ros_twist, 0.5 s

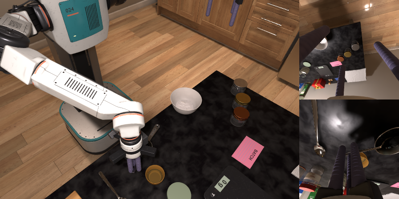R 773 -243 51, 13 -9 -99, -84 52 -16, 15. L 632 385 340, 0 0 -100, 0 100 0, 116. Camera 1046 -423 759, -49 46 -74, 68 73 0

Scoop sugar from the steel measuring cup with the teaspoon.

right_twist: {linear: {x: 0.004, y: -0.007, z: 0.011}, angular: {x: 0.38, y: 0.23, z: 0.00}}
right_gripper: {position: 0.010}
left_twist: {linear: {x: 0.000, y: -0.001, z: 0.000}, angular: {x: 0.00, y: 0.00, z: 0.00}}
left_gripper: {position: 0.116}
